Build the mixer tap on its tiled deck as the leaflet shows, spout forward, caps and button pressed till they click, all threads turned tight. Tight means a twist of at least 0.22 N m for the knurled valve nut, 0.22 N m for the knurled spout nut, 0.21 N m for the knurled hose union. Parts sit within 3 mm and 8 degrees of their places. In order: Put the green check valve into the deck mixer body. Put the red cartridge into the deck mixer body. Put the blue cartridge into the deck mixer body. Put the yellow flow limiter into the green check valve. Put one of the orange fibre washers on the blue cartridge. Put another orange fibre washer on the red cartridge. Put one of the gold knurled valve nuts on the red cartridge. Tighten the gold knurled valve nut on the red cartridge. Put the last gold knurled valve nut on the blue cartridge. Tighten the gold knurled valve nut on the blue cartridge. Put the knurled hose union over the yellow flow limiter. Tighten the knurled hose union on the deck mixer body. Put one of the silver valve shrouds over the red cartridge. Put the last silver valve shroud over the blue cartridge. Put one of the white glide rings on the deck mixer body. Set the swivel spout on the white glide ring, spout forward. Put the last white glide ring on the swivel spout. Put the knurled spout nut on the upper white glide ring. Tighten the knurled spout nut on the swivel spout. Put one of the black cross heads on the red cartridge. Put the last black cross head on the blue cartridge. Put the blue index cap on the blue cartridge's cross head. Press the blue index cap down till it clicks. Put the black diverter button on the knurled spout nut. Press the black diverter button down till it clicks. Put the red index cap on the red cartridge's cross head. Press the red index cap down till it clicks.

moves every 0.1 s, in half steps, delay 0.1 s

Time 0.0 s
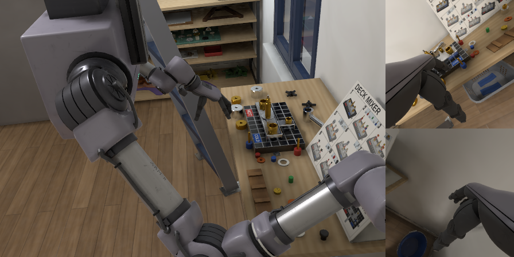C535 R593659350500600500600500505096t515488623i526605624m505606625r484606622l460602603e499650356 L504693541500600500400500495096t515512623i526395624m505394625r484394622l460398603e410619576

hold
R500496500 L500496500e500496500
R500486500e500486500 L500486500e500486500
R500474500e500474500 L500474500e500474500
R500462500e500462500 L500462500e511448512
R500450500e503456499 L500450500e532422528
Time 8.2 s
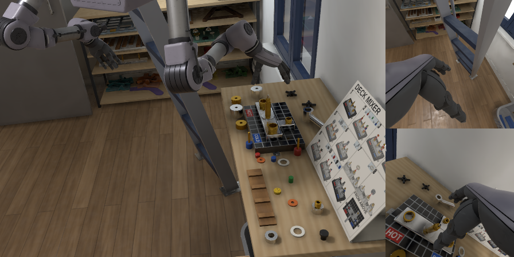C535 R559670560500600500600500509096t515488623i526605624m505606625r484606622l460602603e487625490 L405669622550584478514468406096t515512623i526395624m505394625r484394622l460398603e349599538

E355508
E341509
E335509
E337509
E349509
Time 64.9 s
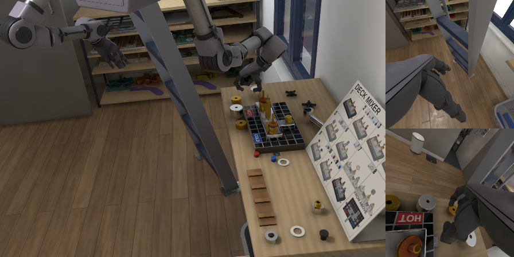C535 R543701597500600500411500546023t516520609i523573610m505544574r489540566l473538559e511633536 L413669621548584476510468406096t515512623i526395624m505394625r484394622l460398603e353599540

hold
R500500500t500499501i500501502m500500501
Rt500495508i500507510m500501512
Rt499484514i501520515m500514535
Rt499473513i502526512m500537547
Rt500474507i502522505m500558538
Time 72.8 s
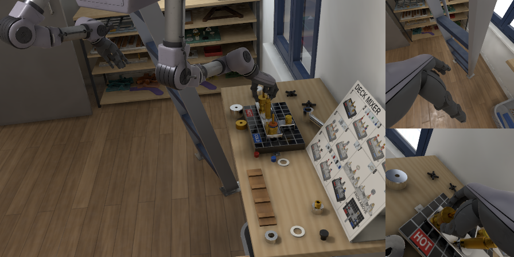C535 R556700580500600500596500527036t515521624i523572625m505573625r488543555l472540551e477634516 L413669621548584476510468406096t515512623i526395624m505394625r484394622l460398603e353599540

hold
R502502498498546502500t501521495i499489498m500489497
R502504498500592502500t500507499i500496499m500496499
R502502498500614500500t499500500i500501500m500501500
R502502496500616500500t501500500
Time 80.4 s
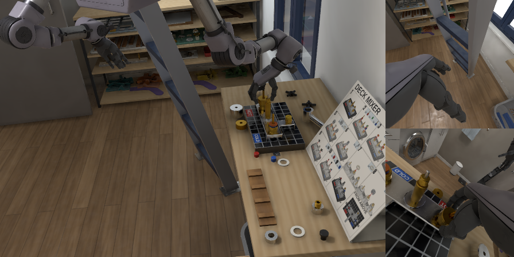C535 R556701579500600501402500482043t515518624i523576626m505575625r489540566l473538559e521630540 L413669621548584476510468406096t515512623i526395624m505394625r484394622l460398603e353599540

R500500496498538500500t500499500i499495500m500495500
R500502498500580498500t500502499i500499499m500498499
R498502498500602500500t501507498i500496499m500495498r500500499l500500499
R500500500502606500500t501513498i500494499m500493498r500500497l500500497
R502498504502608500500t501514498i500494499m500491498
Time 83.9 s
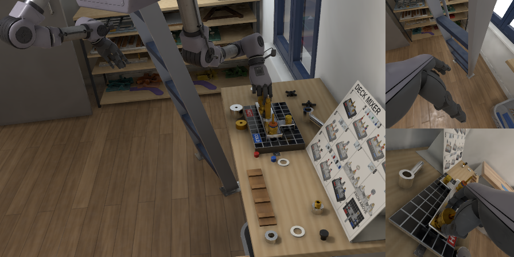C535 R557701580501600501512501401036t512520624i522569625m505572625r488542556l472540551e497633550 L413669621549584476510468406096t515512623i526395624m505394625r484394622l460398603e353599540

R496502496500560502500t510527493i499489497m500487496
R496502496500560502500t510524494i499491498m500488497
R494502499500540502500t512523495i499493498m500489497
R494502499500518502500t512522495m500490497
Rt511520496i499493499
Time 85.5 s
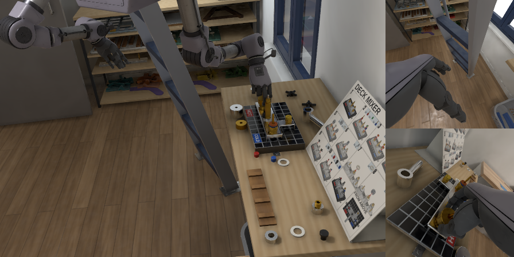C535 R557701579499600500532501405047t518514625i523575625m505577626r488542557l472539552e491634546 L413669621548584476510468406096t515512623i526395624m505394625r484394622l460398603e353599540

R500498502500474498500t498501500r500498506l500499505
Rr500500505l500499504
Rl500499504
hold
Rr500500501
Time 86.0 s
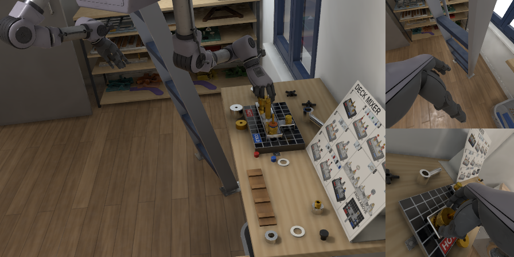C535 R557701579500600500550500413050t516514625i523578625m505579626r489540565l473538559e489634544 L413669621548584476510468406096t515512623i526395624m505394625r484394622l460398603e353599540

R502498500
hold
hold
hold
R500500500500468500500t499504499i500497500m500496499
R500502502500440500500t499507499i500495500m500494499
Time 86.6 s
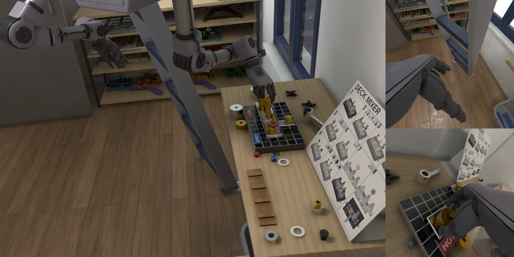C535 R557701580500600500551500414049t516514625i523578625m505579626r489540566l473538560e488635543 L413669621548584476510468406096t515512623i526395624m505394625r484394622l460398603e353599540

R496502498500456500500t500505500
R500500498500490498500t500499500i500495500m500495500
R502500500500510498500i500495500m500496500
R502500498500522500500m500496500
R502500500500542502500t501513498i500496499m500497499r500500499l500500499
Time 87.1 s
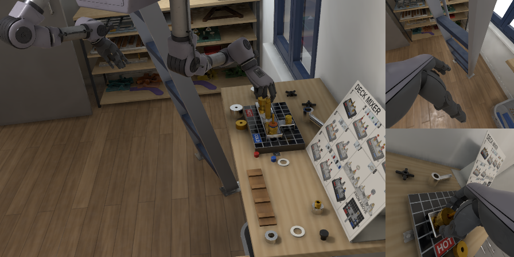C535 R557701579500600500567500426042t515515624i523571625m505571625r489540566l473538560e485635541 L413669621548584476510468406096t515512623i526395624m505394625r484394622l460398603e353599540

R502500500500558500500t502529493i499490497m500490496r500500497l500500497
R500500500500568500500t504543486i499483495m500484493
R500498498500570500500t506541485i499482494m500481492r500500497
R500498496500570502500t510542485i498480494m500479492r500500497l500500498
R496500496500570502500t515541485i498481494l500500498
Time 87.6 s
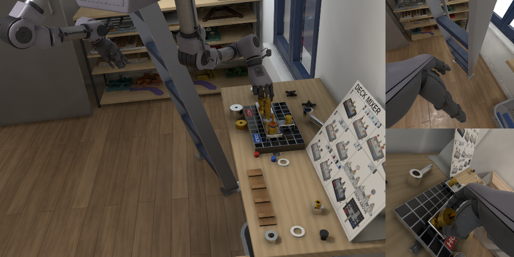C535 R558701580501600501525500403036t507520623i522569625m505572625r489540563l473538557e494633548 L413669621549584476510468406096t515512623i526395624m505394625r484394622l460398603e353599540

R500498498500570502500t517538487i499483495m500482493r500500497l500500498
R500498498500566502500t519534490i499486496m500486495r500501497l500500498
R500498500500546500500t521528493i499489497m500488496l500501498
Rt522523495i499490498m500492498r500501497l500501498
Rt518518497i499492498m500495499l500501498
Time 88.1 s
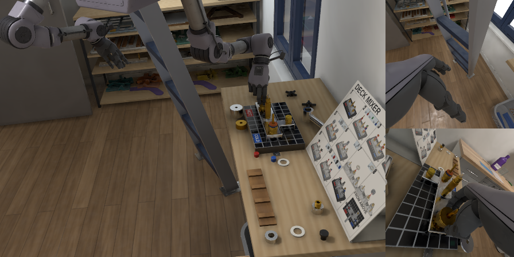C535 R555701579500600500473500404033t506521623i523570625m505568624r488541559l473538554e505631553 L412669621548584476510468406096t515512623i526395624m505394625r484394622l460398603e353598540

Rt516515498i499492499m500496500r500501498l500501498
Rt510511499i499494499m500497499
R516496497500500498500t504504500i500498500m500499500r500500501l500500501
R514496497500496498500t500500499i500500499m500500499
R514496497500494498500i500501500
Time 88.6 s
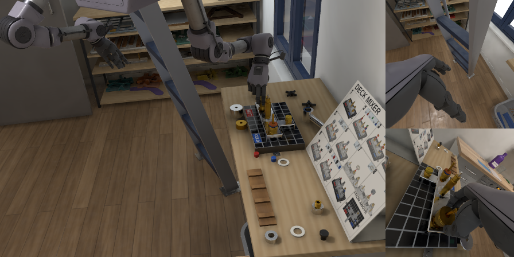C535 R555701580499600500472500404035t508520624i523571625m505568625r488542556l472539552e505631553 L412669621548584476510468406096t515512623i526395624m505394625r484394622l460398603e353599540

R510498497500494498500t500501499m500500499
R506498499500492500500t500501500i500501500m500500499
R502500500500488500500t501499500i500503500m500501499
R502500500502480500500t503496501i501506500m500506500r500499502l500499502
R502498500502468500500t506493501i501509500m500511500r500499505l500499504
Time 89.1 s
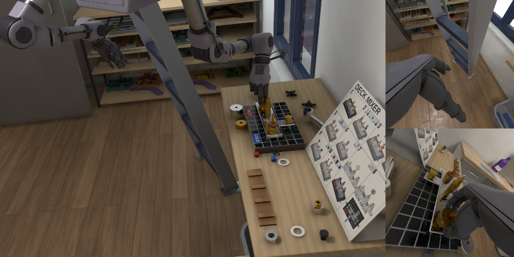C535 R557701579500600500479500402042t507516623i523574625m505572624r488542557l473539553e503631553 L413669621548584476510468406096t515512623i526395624m505394625r484394622l460398603e353599540

R500496500500446500500t507491501i501511500m500515501r500499506l500499505
R498492502500428498500t505492500i501510500m500511501r500499506
R498476502500430498500t502496500i500505500m500505501l500500503
R498460500500438500500
R500454500500430500500r500500501
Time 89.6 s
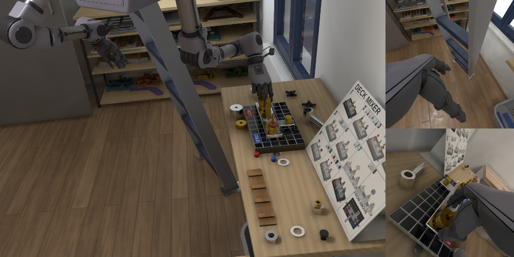C535 R557698579500600500526500403065t515507624i524587625m505587625r489540565l473538558e494634548 L412669621548584476510467406096t515512623i526395624m505394625r484394622l460398603e353599540

R496458498500420500500
R494460497500412498500
R492460495500410498500
R489462493500410498500
R485464491500408500500
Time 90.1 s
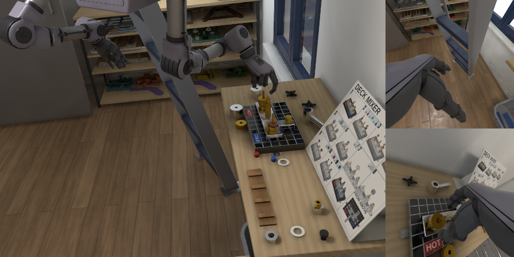C535 R556686579500600500588500452065t514507624i524587625m505587625r489540566l473538559e474634531 L413669621548584476510467406096t515512623i526395624m505394625r484394622l460398603e353599540

R477474488500410500500
R473482484502410500500
R468496483502412500500
R466508481502410500500
R464520481500410500500
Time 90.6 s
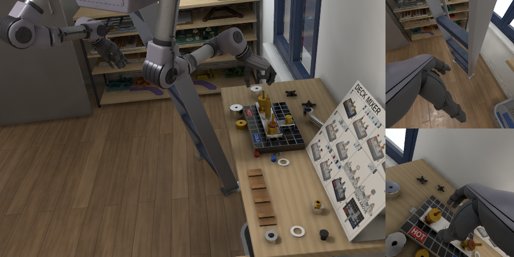C535 R549681575500600500595500531065t514507624i524587625m505587625r489540566l473538559e466631510 L413669621548584476510467406096t515512623i526395624m505394625r484394622l460398603e353599540

R466528481500408502500
R466538483500412502500
R466546481502410502500
R462560479502410502500
R460572477500414504500
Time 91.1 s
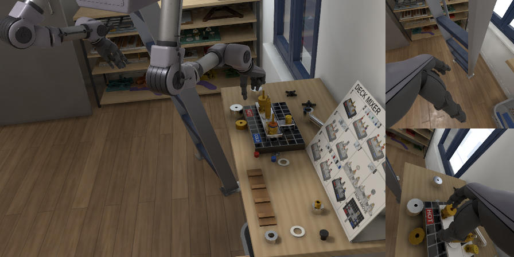C535 R541688571501600499549500587065t514507624i524587625m505587625r489540566l473538559e475627491 L413669621548584476510467406096t515512623i526395624m505394625r484394622l460398603e353599540

R460586477500430504500
R464592481500450502500
R475580486500474502500
R487560493500488502500
R496532496
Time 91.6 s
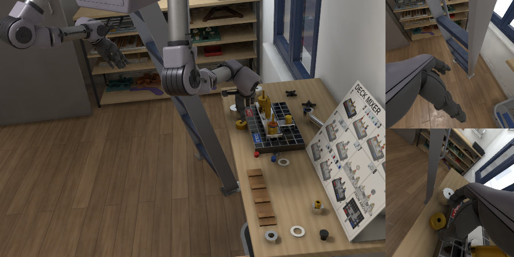C535 R532709565501600500497500600065t514507624i524587625m505587625r489540566l473538559e485627488 L413669621548584476510468406096t515512623i526395624m505394625r484394622l460398603e353599540

hold
hold
hold
R500518500t501503500i500498500m500498500
R500534500t501506500i499495500m500495500
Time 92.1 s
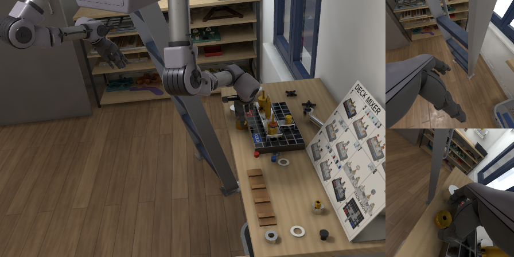C535 R532713565500600500495500600065t514507624i524587625m505587625r489540566l473538559e486627490 L413669621548584476510468406096t515512623i526395624m505394625r484394622l460398603e353599540

R500532502t500509500i499491500m500491500
R500520500t500511500i499490500m500490500
Rt500511500i499489500m500489500
R500502500t500506500i500497500m500496500
Rt500504500i500498500m500497499l500500499
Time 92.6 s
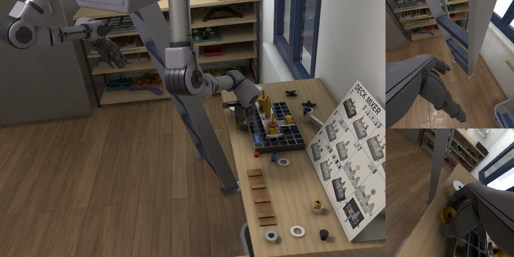C535 R531719565500600500495500600042t515518624i523575625m505576626r489540566l473538559e486629493 L413669621548584476510468406096t515512623i526395624m505394625r484394622l460398603e353599540

Rt501514497i500495498m500494497r500500498l500500498
Rt502524494i499488498m500488496r500500497
R500496500t502525493i499488497m500488496l500500497
R500476500t502526492i499485497m500484495r500500497
R502450498500498500500r500500497l500500498
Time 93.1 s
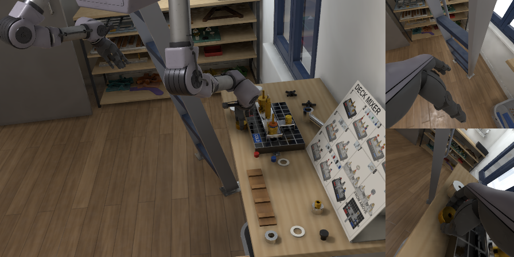C535 R531718565500600500495500600037t515522624i523573625m505574625r489540563l473538557e486628492 L413669621548584476510468406096t515512623i526395624m505394625r484394622l460398603e353599540

R507426491500482500500l500500498
R515410483500462500500t502527492m500485496r500500497l500500498
R529410465500440500500
R542420452500422500500r500501497l500501498
R549436444498414502500
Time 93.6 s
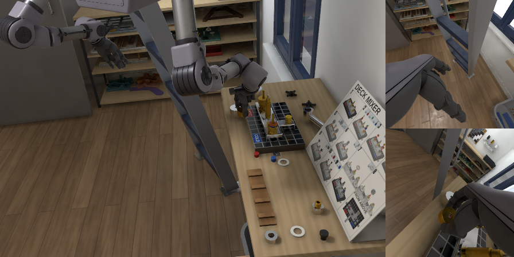C535 R534701561501600500471500596037t515521624i523572625m505574625r489540559l473538554e497622481 L412669621548584476510467406096t515512623i526395624m505394625r484394622l460398603e353598540

R551446441498412502500
R553454439500412502500t503527492r500501499l500501498
R555460437500414502500
R556468433500418502500
R558474433498424502500r500501499l500501499
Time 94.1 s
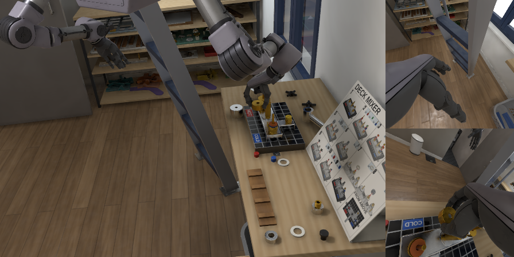C535 R549686545501600500409500542037t514521624i523572625m505574625r488542557l472539551e531607477 L413669621549584476510467406096t515512623i526395624m505394625r484394622l460398603e353598540

R547490444498442502500
R533506461498462500500
R516510479500478500500
R507504493500492500500
hold
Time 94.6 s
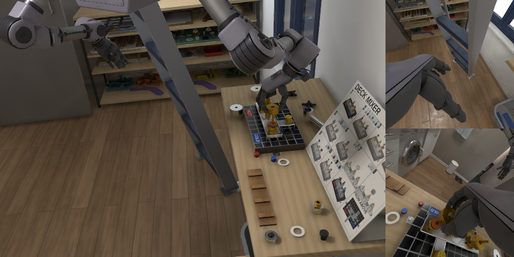C535 R558685534500600500400500505037t514521624i523572625m505574625r488542556l472540550e534608480 L413669621548584476510468406096t515512623i526395624m505394625r484394622l460398603e353599540

hold
R502522500
R504542498
R500542500
R500526500
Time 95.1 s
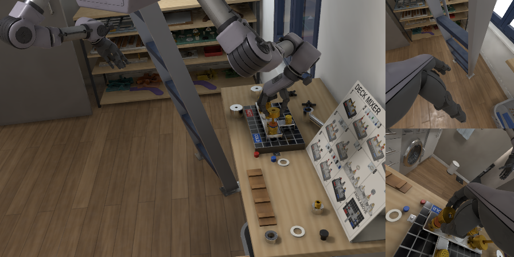C535 R559690534500600500400500504037t514521624i523572625m505574625r488542556l472540550e532612483 L413669621548584476510468406096t515512623i526395624m505394625r484394622l460398603e353599540

R502512500
hold
hold
hold
hold
R500522500
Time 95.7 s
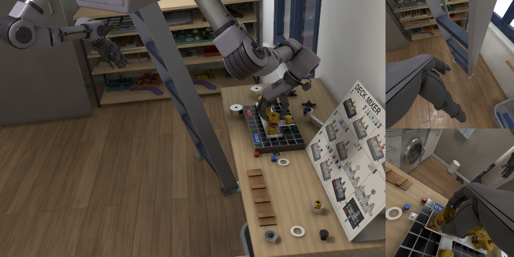C535 R559693534500600500400500504037t514521624i523572625m505574625r488542556l472540550e530615486 L413669621548584476510468406096t515512623i526395624m505394625r484394622l460398603e353599540

R500542500
R498540500
R500522500500508498500
R502508498500546498500
R500504498500588498500
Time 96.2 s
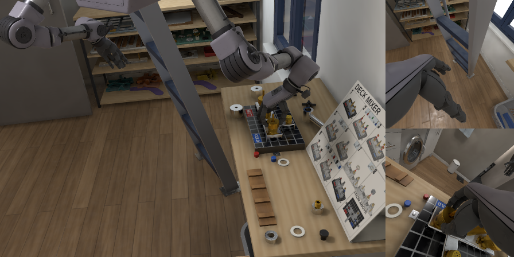C535 R559700534500600500400500506036t514522624i523572625m505574625r488542556l472540550e527619490 L413669621548584476510468406096t515512623i526395624m505394625r484394622l460398603e353598540

R500504498500610500500
R500504498500616500500t505527492r500501500
R500504498500618500500
R500504498502614500500
R500504498502604498500
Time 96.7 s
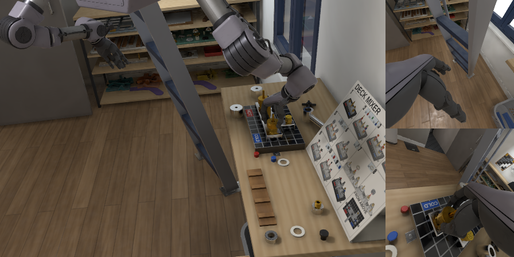C535 R558700534500600499453501588036t516522624i523573625m505574625r488543556l472540550e528600468 L413669621549584476510467406096t515512623i526395624m505394625r484394622l460398603e353599540

R500504498500592498500
R500504498500586500500t501526493
R500504498502580500500
R498502498500574498500
R498502500500574498500
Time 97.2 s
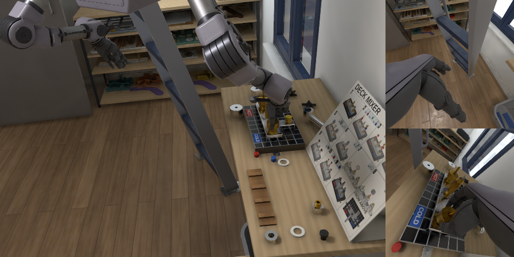C535 R558700535499600500524500597036t517522624i523573625m505573625r488543556l472540550e514601462 L413669621548584476510468406096t515512623i526395624m505394625r484394622l460398603e353599540

R498504500500578498500
R500502500500580500500
R500502500500572498500t501527492
R500502500502542498500
R500502498
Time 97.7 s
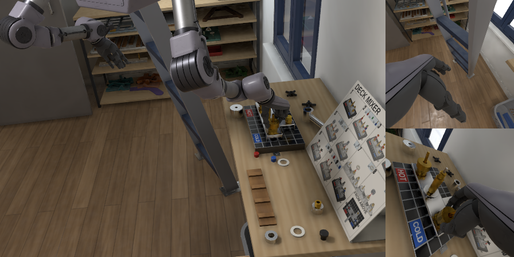C535 R558700535500600500581500559036t515521624i523572625m505574625r488543556l472540550e492612467 L413669621548584476510468406096t515512623i526395624m505394625r484394622l460398603e353599540

R500502498500504500500
R500502498
hold
R500504498500514500500t501518496i499491499m500490498
R500506498500554500500t500504500i500498500m500498500
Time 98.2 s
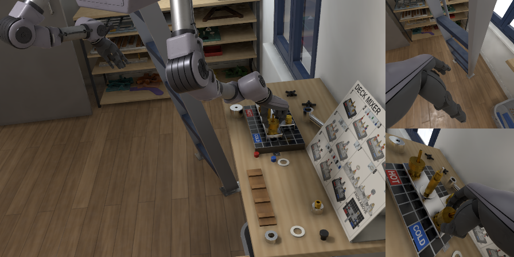C535 R558700535500600500583500556037t515521624i523572625m505573625r488543556l472540550e491613468 L413669621548584476510468406096t515512623i526395624m505394625r484394622l460398603e353599540

R502506500500594500500t500499500i500501500m500501500
R502506500500614500500
R502504498500618500500t500500499i500501500m500501500
R502500500500616500500m500501500
R504498502498618500500t501498500i500503500m500504500
